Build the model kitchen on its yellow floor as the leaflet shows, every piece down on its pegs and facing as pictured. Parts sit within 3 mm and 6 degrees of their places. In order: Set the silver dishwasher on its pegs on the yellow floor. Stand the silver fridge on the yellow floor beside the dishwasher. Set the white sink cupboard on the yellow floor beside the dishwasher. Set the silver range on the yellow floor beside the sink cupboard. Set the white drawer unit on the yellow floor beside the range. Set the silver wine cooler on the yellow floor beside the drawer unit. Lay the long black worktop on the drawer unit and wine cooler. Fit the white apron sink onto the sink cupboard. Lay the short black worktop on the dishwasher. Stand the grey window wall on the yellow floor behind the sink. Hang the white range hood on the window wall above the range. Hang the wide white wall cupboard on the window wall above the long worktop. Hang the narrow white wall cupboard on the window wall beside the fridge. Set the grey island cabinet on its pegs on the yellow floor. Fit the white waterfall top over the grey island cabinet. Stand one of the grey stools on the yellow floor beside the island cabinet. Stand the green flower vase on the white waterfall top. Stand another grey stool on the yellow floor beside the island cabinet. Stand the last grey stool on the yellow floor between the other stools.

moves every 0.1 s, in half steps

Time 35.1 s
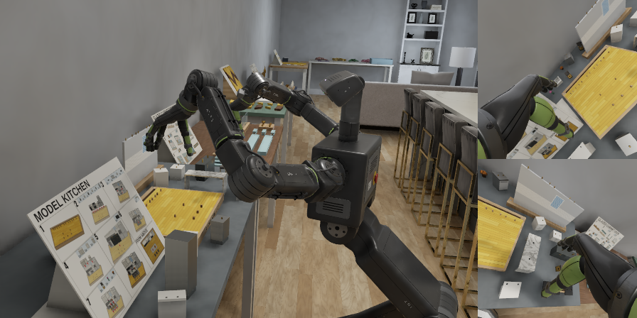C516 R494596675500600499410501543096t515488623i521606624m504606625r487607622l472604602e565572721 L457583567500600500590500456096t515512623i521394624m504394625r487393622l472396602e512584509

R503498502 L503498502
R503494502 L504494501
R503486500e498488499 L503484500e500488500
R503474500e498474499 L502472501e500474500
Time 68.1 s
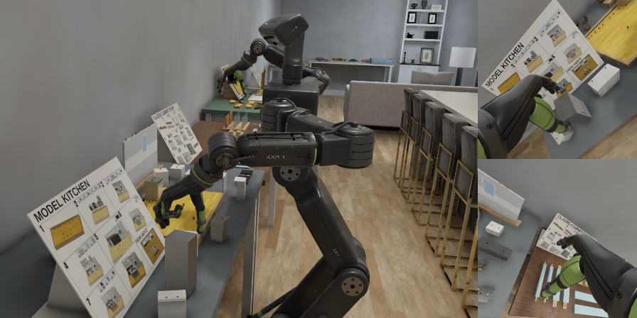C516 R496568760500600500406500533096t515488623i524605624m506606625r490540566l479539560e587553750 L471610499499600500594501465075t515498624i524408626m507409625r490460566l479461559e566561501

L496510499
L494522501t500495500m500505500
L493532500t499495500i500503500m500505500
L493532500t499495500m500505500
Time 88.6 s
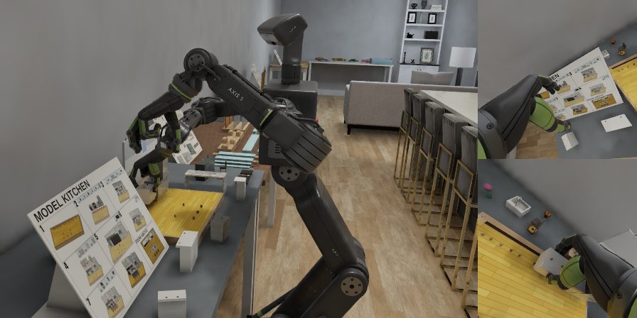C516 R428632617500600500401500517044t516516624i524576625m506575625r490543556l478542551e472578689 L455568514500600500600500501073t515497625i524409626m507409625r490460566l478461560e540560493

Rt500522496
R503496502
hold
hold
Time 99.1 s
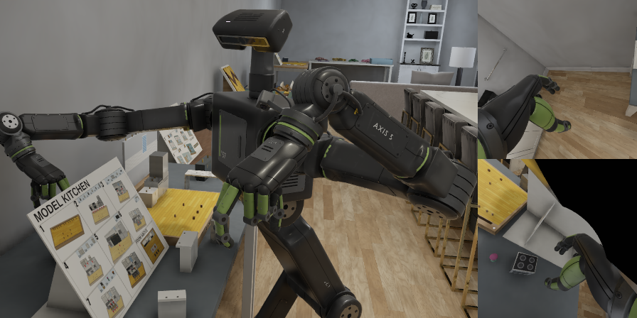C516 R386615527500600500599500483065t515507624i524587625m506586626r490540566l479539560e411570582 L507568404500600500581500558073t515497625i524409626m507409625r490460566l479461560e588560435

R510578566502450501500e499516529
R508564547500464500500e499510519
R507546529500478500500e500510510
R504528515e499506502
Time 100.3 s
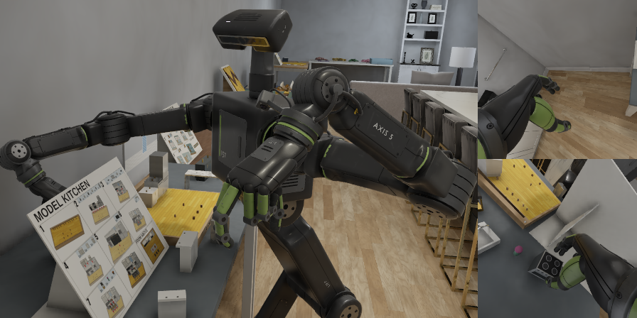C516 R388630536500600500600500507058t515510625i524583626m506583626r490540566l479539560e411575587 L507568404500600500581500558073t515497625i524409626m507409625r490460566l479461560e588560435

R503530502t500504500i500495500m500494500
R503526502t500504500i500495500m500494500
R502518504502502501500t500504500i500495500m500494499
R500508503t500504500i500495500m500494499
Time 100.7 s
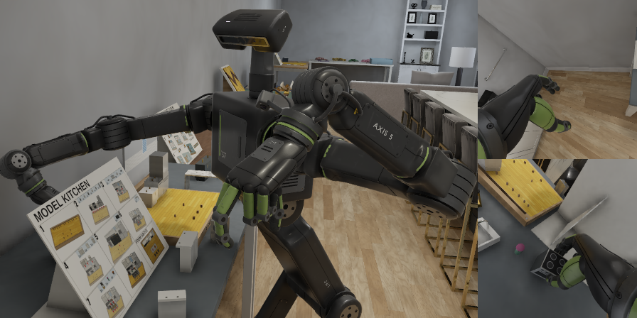C516 R389636536501600501600499506048t515514625i524577626m506577626r490540566l479539560e411578586 L507568404500600500581500558073t515497625i524409626m507409625r490460566l479461560e588560435

R500502503500500500500t500499500i500495500m500499500
Rt500503500i500499500m500498500
Rt500512498i500496499m500495498r500501498l500501498
Rt501521496i499493498m500491497r500500497l501500497
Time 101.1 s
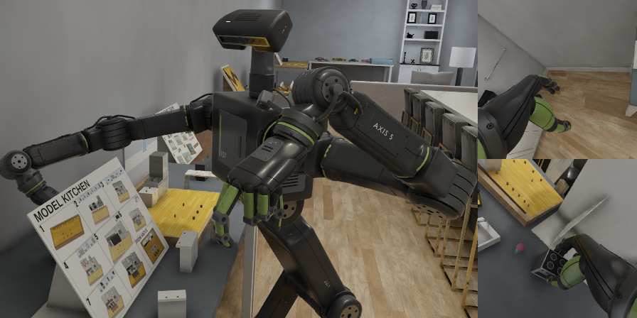C516 R388637536501600501600499506047t515514624i524576626m506575625r490540566l478539559e411578585 L507568404500600500581500558073t515497625i524409626m507409625r490460566l479461560e588560435

R502498501t502523496i499490498m500490497r500500497l501501497
R502496501t502523496i499489498m499488497r500500497l501501497
R502492501r500500497
R502484501500504500500r500500497l500500498
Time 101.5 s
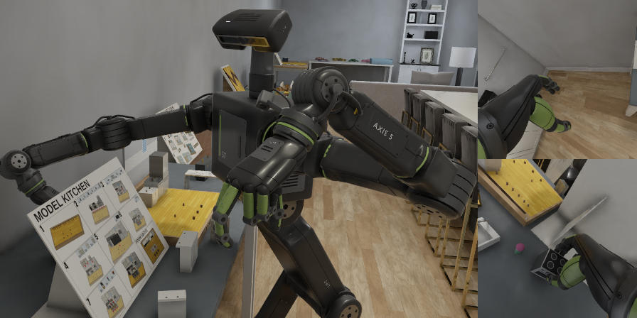C516 R389636536501600501600499506045t515515624i524575625m506575625r490540562l479540555e411578585 L507568404500600500581500558073t515497625i524409626m507409625r490460566l479461560e588560435

R502476494500514500500r500500497l500500498
R499470487499526502500
R499468477497540500500r500501497l500501498
R499466470498552499500e497488518
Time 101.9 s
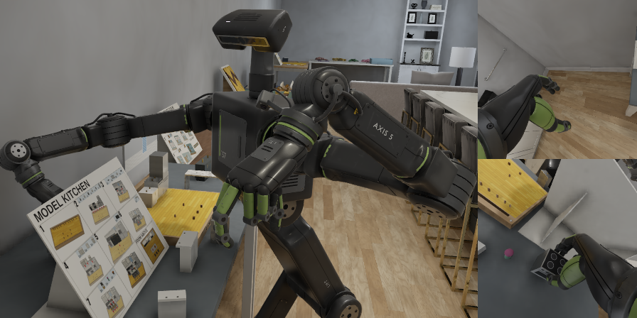C516 R388630532501600501598499482045t515515624i524575625m506575625r490541558l479541553e411577587 L507568404500600500581500558073t515497625i524409626m507409625r490460566l479461560e588560435

R498468464498560499500e495490518
R497470462498562499500m500489497r499501498l500501498e499494526
R500474461498564499500
R500474461499566502500
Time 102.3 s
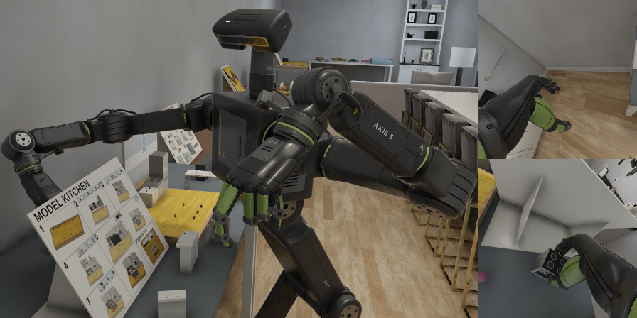C516 R388624523501600500579499439045t515515624i524575625m506575625r490542556l478542551e410575593 L507568404500600500581500558073t515497625i524409626m507409625r490460566l479461560e588560435

R497472462499566502500r500502499
R497472462498566499500
R499472460498566499500e499484526
R500472461497564500500
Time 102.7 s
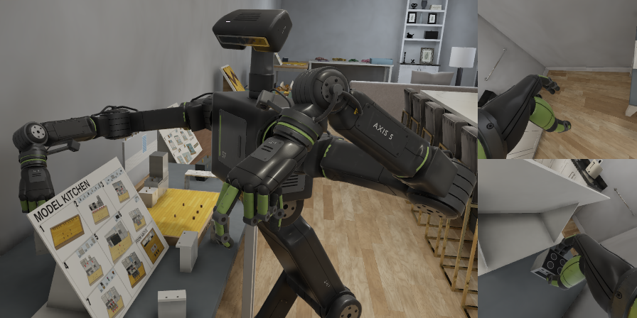C516 R387619513501600500540500409044t515515624i524575625m506575625r490543556l478542550e410574599 L507568404500600500581500558073t515497625i524409626m507409625r490460566l479461560e588560435

R500472461497564500500
R500474461498566499500
R499472460498566499500
R500472461498564499500
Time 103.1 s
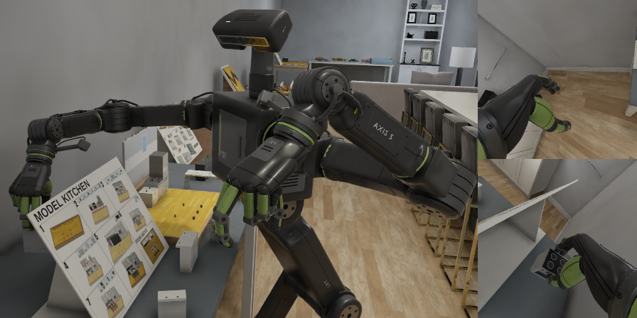C516 R386615505500600500498500400044t515515624i524575625m506575625r490543556l478542550e410569601 L507568404500600500581500558073t515497625i524409626m507409625r490460566l479461560e588560435

R501474464498558499500
R501478471498548499500e498472479
R501484481500536500500e498476482 Le500500500
R500490490500522500500e499484484
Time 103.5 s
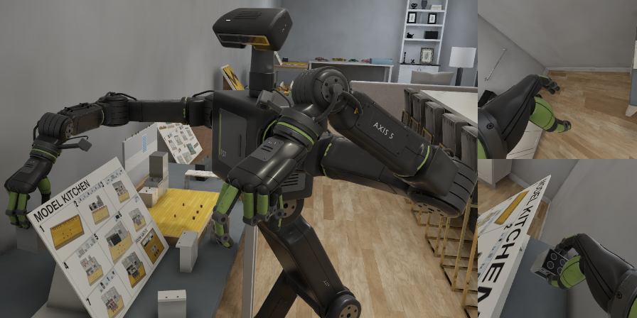C516 R386610498500600499462499407044t515515624i524575625m506575625r490543556l478542550e409563597 L507568404500600500581500558073t515497625i524409626m507409625r490460566l479461560e589560436

R501496498500512500500
R500492500
hold
Rt500522495
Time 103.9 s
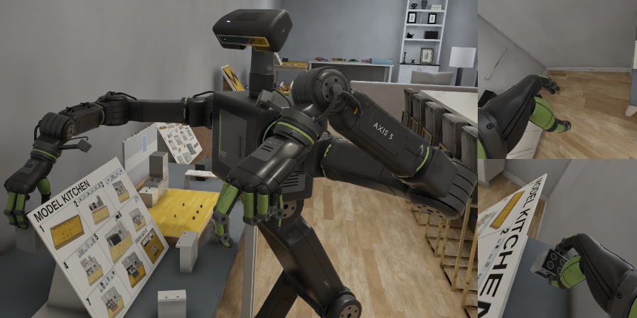C516 R386610497500600499457499410044t515515624i524575625m506575625r490543556l478542550e409562596 L507568404500600500581500558073t515497625i524409626m507409625r490460566l479461560e588560435

hold
hold
R502498504
R504498505
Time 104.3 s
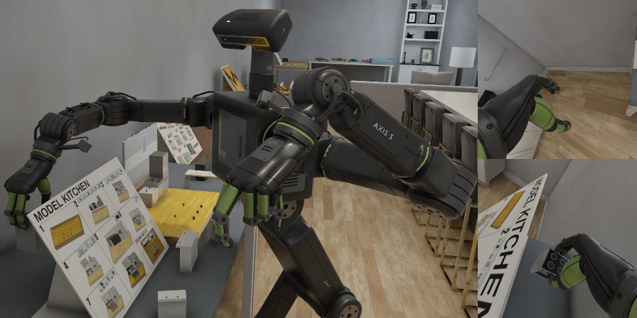C516 R386610498500600499457499409044t514516624i524575625m506575625r490543556l478542550e409562596 L507568404500600500581500558073t515497625i524409626m507409625r490460566l479461560e588560435

hold
hold
hold
B498499497
B492497488
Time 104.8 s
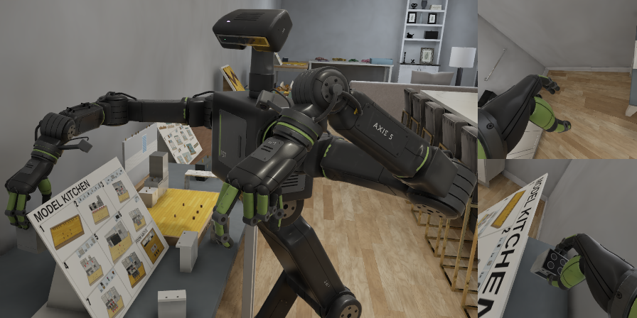C516 R386610498500600500457500410044t514516624i524575625m506575625r490543556l478542550e409562597 L507568404500600500582500558073t515497625i524409626m507409625r490460566l479461560e588560436

Rt502522496 B483494474
B474491460
B466489450
B459487440
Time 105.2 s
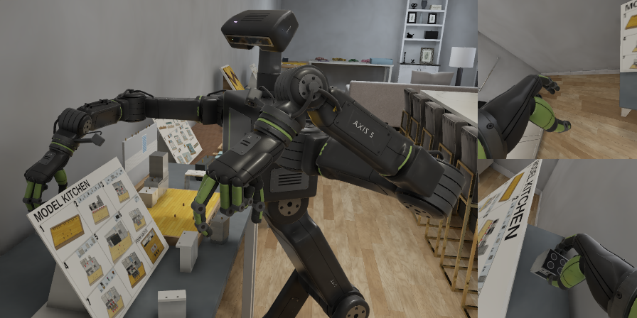C516 R389610521500600500447500415044t515515624i524575625m506575625r490543556l478542550e424562617 L499568414500600500587500548073t515497625i524409626m507409625r490460566l479461560e584560437

B454486433
B452486428
B451485426
B452485427
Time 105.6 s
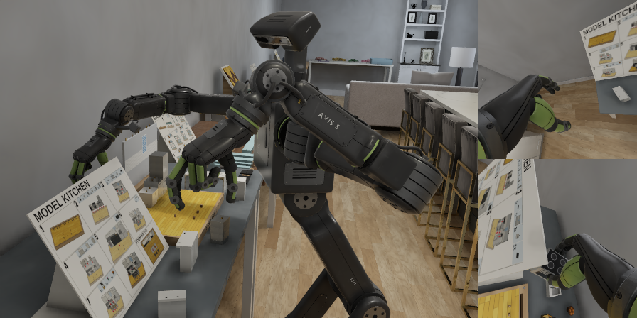C516 R401610559500600499432499426044t515515624i524575625m506575625r490543556l478542550e457562650 L489568434500600500595500531073t515497625i524409626m507409625r490460566l479461560e575560440

B453486431
B457487436
B463489444
B470491455
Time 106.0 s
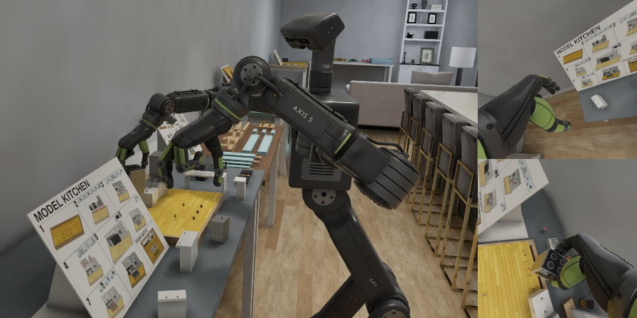C516 R422610597499600499419499442044t515515624i524575625m506575625r490543556l478542550e493562673 L482568457500600500599500511073t515497625i524409626m507409625r490460566l479461560e567560444

B477493466
B486495479
hold
hold
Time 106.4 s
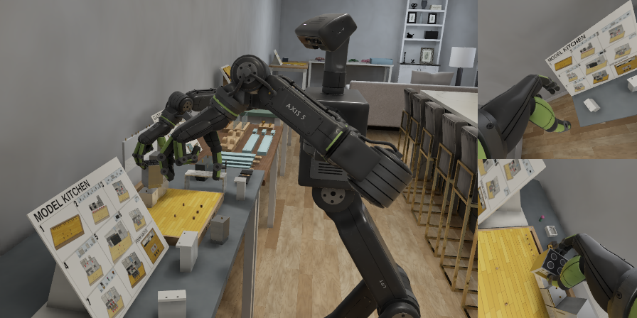C516 R434610612499600499414499449044t515515624i524575625m506575625r490543556l478542550e508562680 L481568466500600500600500502073t515497625i524409626m507409625r490460566l479461560e565560446

B500500500
hold
hold
hold
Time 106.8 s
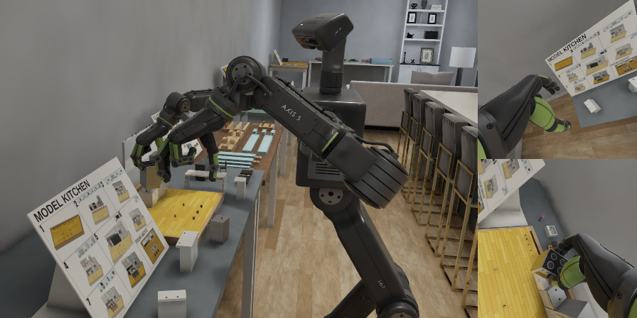C516 R432610611500600500414500449044t515515624i524575625m506575625r490543556l478542550e508562680 L479568466500600500600500502073t515497625i524409626m507409625r490460566l479461560e565560446

hold
hold
R500492500500502500500
R500486497500506500500
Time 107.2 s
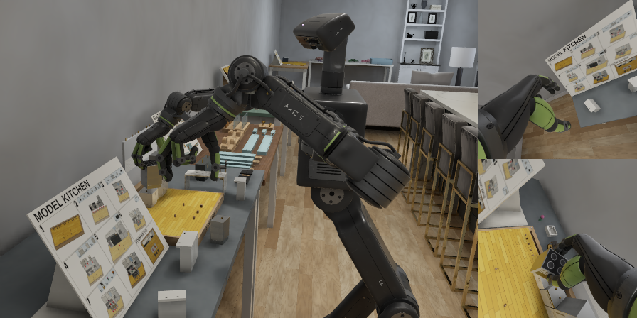C516 R433610612500600500413500450044t515515624i524575625m506575625r490543556l478542550e508562680 L480568466500600500600500502073t515497625i524409626m507409625r490460566l479461560e565560446

R497484493500516500500
R495490487500528500500
R490504479500542500500
R485518473500552500500
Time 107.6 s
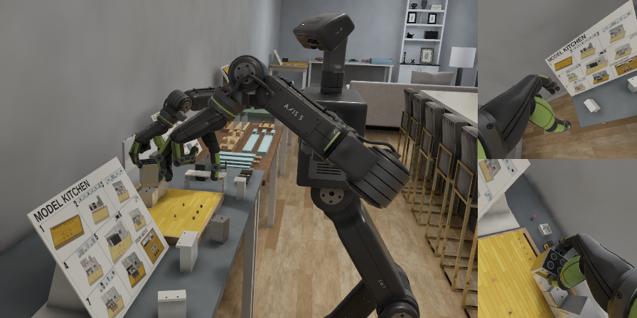C516 R431609609500600500405500469044t515515624i524575625m506575625r490543556l478542550e505561676 L480568466500600500600500502073t515497625i524409626m507409625r490460566l479461560e565560446

R483526471498556499500
R484532474498554499500e467504438
R489542478500544500500
R493544485500532500500
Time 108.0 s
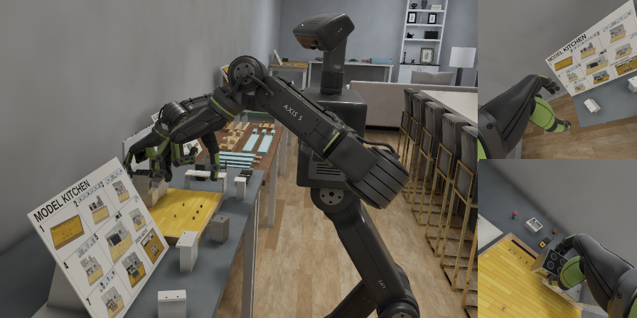C516 R428615603500600500400500504044t515515624i524575625m506575625r490543556l478542550e498562664 L480568466500600500600500502073t515497625i524409626m507409625r490460566l479461560e565560446

R497542493500520500500
R501536498
R502522501t503523496
R503510502
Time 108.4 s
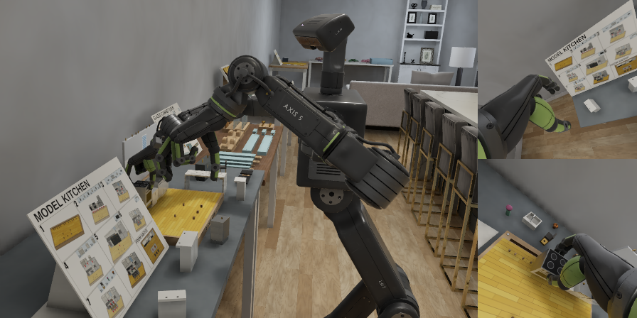C516 R427625601500600500401500516044t515515624i524575625m506575625r490543556l478542550e497567660 L480568466500600500600500502073t515497625i524409626m507409625r490460566l479461560e565560446

R502502501
R502498501
hold
hold
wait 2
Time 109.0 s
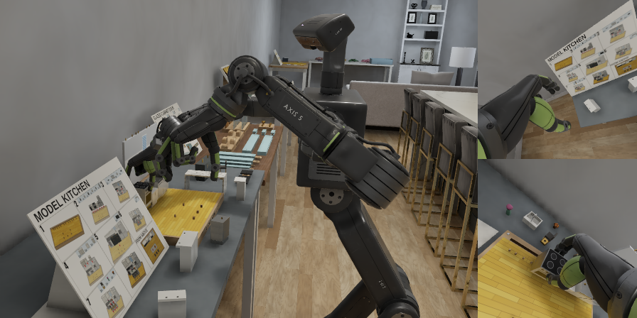C516 R427625601500600500401500516044t516516624i524575625m506575625r490543556l478542550e497567660 L480568466500600500600500502073t515497625i524409626m507409625r490460566l479461560e565560446

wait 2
Rt501522496
R502498504
R501500508
R502500511
R502500511
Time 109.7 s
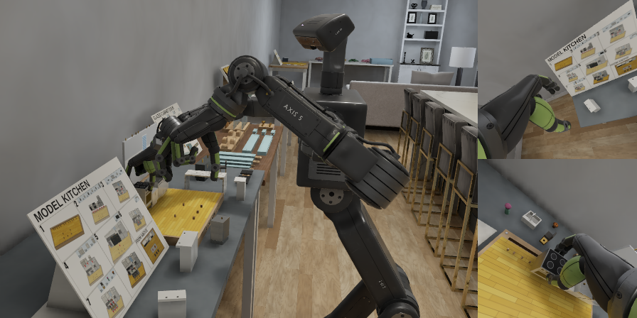C516 R427626603500600500401500516044t516515624i524575625m506575625r490543556l478542550e498568661 L480568466500600500600500502073t515497625i524409626m507409625r490460566l479461560e565560446

R500502510
R501504508
R501504506
R502504504
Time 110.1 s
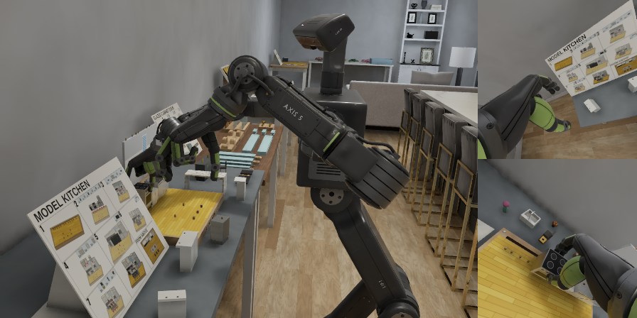C516 R426627604500600500401500516044t516515624i524575625m506575625r490543556l478542550e498568662 L480568466500600500600500502073t515497625i524409626m507409625r490460566l479461560e565560446

R502506501t500522496
R502508501
R503508500
R503506502
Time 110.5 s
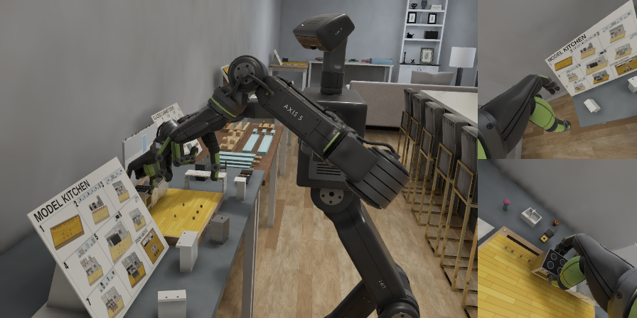C516 R426630604500600500401500516044t515515624i524575625m506575625r490543556l478542550e498570661 L480568466500600500600500502073t515497625i524409626m507409625r490460566l479461560e565560446

R503504502
hold
hold
R502500501t500517497i499492499m500491498
Rt500506500i500497500m500497500
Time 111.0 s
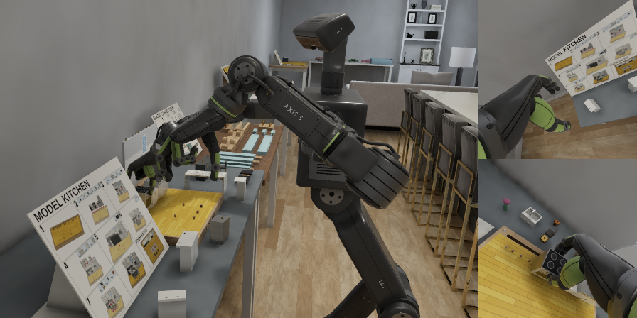C516 R426630604500600500401500516045t515515624i524575625m506575625r490543556l478542550e498570661 L480568466500600500600500502073t515497625i524409626m507409625r490460566l479461560e565560446

Rt500499500i500501500m500501500
Rt500497500i500503500m500503500
Rt500495500i500505500m500505500
R503498502t500492500i500510500m500511500r500498504l500498504
Rt500495500i500508500m500508500l500499503
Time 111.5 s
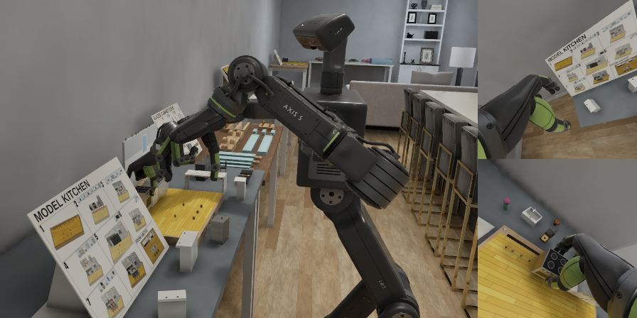C516 R426630604500600500401500516060t515508624i524583625m506584626r490542558l478541552e498570661 L480568466500600500600500502073t515497625i524409626m507409625r490460566l479461560e564560446

R503496502500500500500r500498507l501498506
Ri500501500r500500504l501499503
Rr500500504l500500502
Rr500500502l500500502
Rt500501500r500500502l501499502
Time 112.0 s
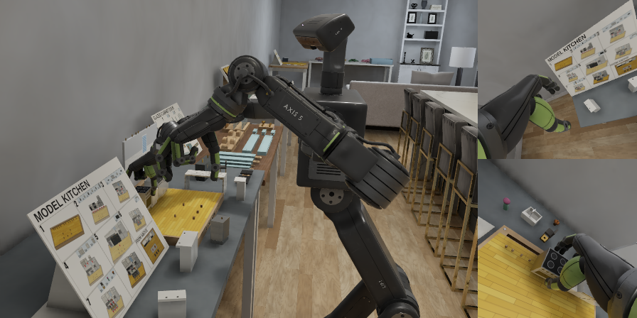C516 R426630604501600500401501516064t515507624i524586625m506586625r490541564l478540557e498570661 L480568466500600500600500502073t515497625i524409626m507409625r490460566l479461560e565560446

Rr500500502l501499503
Rt500499500i500501500m500501500
R502494501t500499500r500499501
R502486501
R502468501
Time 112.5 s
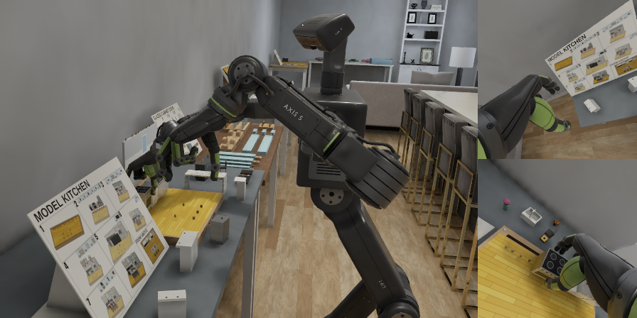C516 R426629604501600500401501516065t515507624i524587625m506587625r490540566l479539559e498570661 L480568466500600500600500502073t515497625i524409626m507409625r490460566l479461560e565560446

R500452503e497468500
R502434504
R502418504
R503410507500498500500
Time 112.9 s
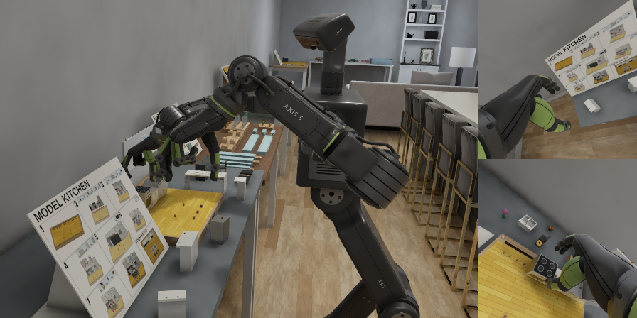C516 R426616604500600500401500516065t515507624i524587625m506587625r490540566l479539559e498562662 L480568466500600500600500502073t515497625i524409626m507409625r490460566l479461560e565560446

R504412515
R505428538500494500500
R507452563500488500500
R506478592500484500500e539494571
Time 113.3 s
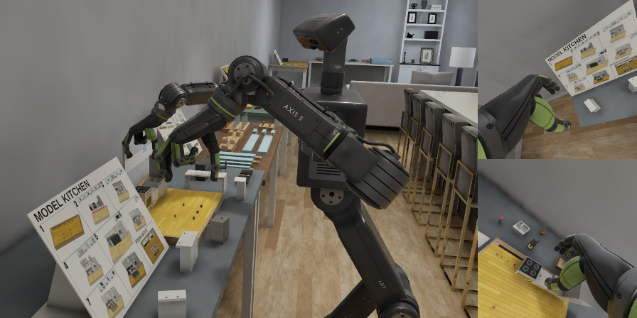C516 R427600611500600500401500511065t515507624i524587625m506587625r490540566l479539559e501556669 L480568466500600500600500502073t515497625i524409626m507409625r490460566l479461560e565560446

R509496613500480500500e549504580
R511508624500478500500e556510580
R511512627500478500500e559514573
R511508627500476500500e559516566 Le499500502
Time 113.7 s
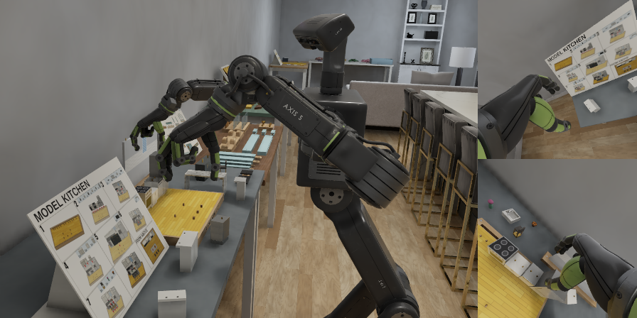C516 R428602638501600500400501495065t515507624i524587625m506587625r490540566l479539559e513557687 L480568466500600500600500502073t515497625i524409626m507409625r490460566l479461560e564561446

R510508626500476500500e557516554
R507508629499478502500
R508516628500478500500
R509518616502480501500
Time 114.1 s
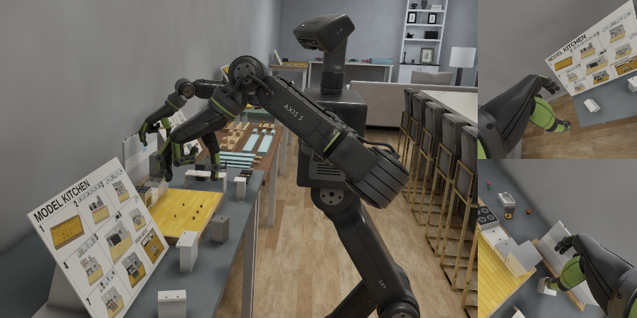C516 R429604665501600499403500477065t515507624i524587625m506587625r490540566l479539559e525561697 L480568466500600500600500502073t515497625i524409626m507409625r490460566l479461560e565561446

R508528601502482501500
R506544572502486501500
R505560545502490501500
R504574522e503526500
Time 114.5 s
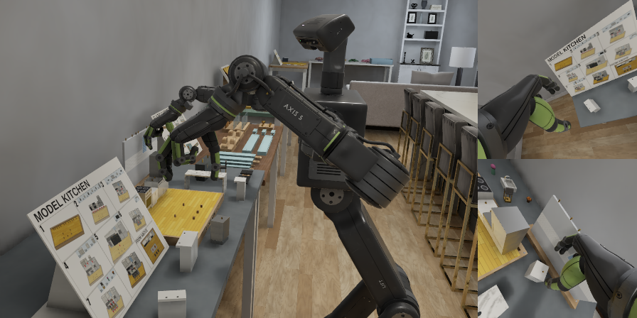C516 R430612681500600500405500468065t515507624i524587625m506587625r490540566l479539559e528567699 L480568466500600500600500502073t515497625i524409626m507409625r490460566l479461560e564561446

R501574508
R502562501
R503548500
R503526500
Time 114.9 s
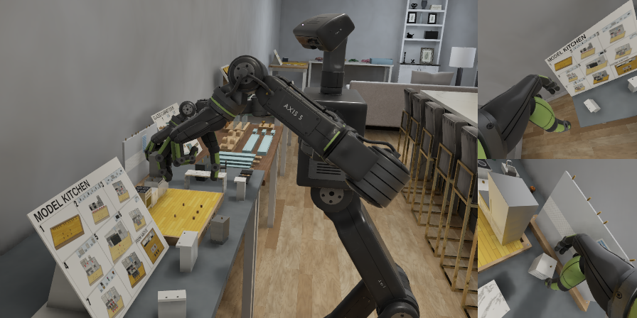C516 R431628683500600500406500467065t515507624i524587625m506587625r490540566l479539559e528572698 L480568466500600500600500502073t515497625i524409626m507409625r490460566l479461560e565560446

R503512500
hold
hold
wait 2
R498504499t500505500i500495500m500495500
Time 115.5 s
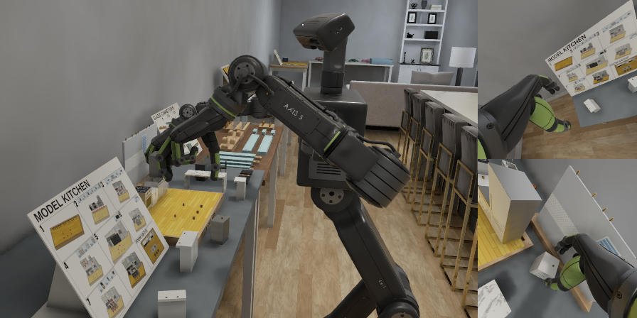C516 R431630683500600500406500467065t515507624i524587625m506587625r490540566l479539559e528573698 L480568466500600500600500502073t515497625i524409626m507409625r490460566l479461560e565560446

R497514498
R498526496500500497500t500505500i500495500m500495500
R498532499t500504500i500495500m500495500
R498528499t500504500i500495500m500495500
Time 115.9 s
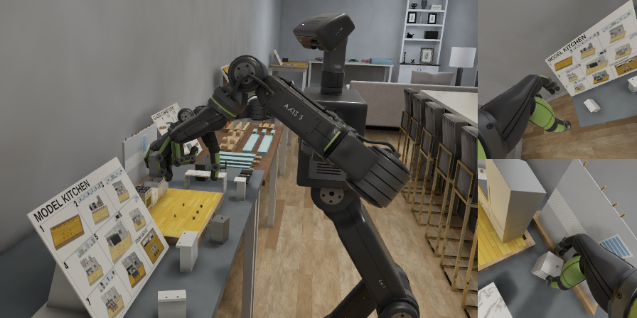C516 R430635682501600500406501466054t515512624i524581625m506581626r490540566l479539559e526576696 L480568466500600500600500502073t515497625i524409626m507409625r490460566l479461560e565560446

R500518500t500504500i500495500m500495500
R503508500t500499500i500495500m500495500
Ri500495500m500495500
Rt500505500i500499500m500498499
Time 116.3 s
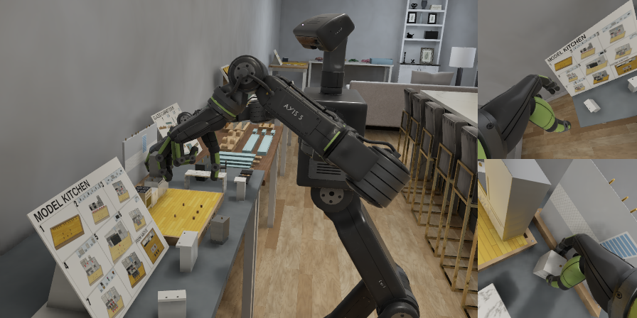C516 R429638682501600500406501466048t515512624i524575625m506576626r490540566l479539559e525577696 L480568466500600500600500502073t515497625i524409626m507409625r490460566l479461560e565560446

Rt501515498i499497499m500496498r500500498l500501498
Rt502524496i499493499m500493498r500500497l501500497
Rt502523496i499491499m500491498l501500497
R502498501t501522496i499488498m499488497r500500497l501500497
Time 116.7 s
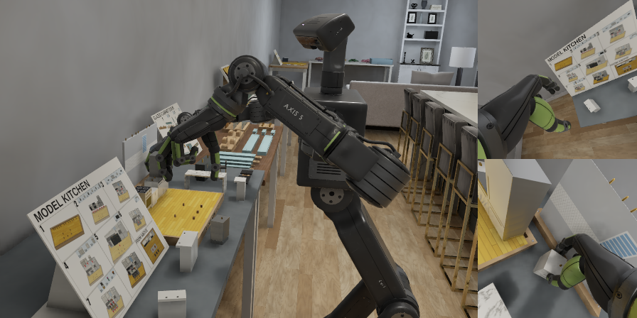C516 R430638682501600500406501467045t515516624i523576625m507576625r490540563l479539557e526577696 L480568466500600500600500502073t515497625i524409626m507409625r490460566l479461560e565560446

Rr500500497
Rl500500498
R500498500t501522496r500500497l500500498
hold
Rm500489497r500501497l500501498
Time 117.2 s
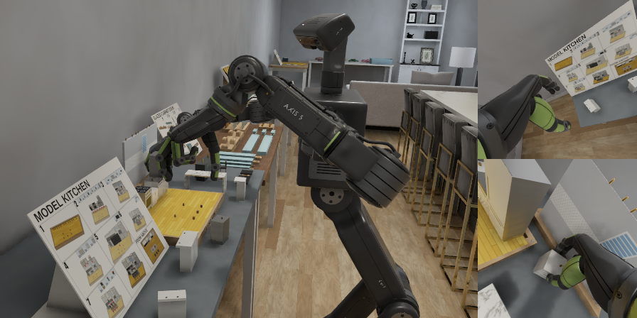C516 R429638682501600500406501467044t515516624i523576625m506576625r490540560l479539554e525577696 L480568466500600500600500502073t515497625i524409626m507409625r490460566l479461560e565560446

hold
hold
R502492501r499501499l500501499
R502482501
R502462501
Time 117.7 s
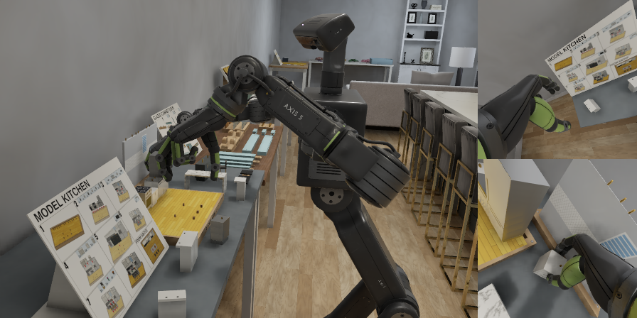C516 R429637682501600500406501467044t515516624i523576625m506576625r490541557l478541552e525576696 L480568466500600500600500502073t515497625i524409626m507409625r490460566l479461560e565560446

R502442501r500501499l500501499e500470507
R502420501
R504404501
R503400500
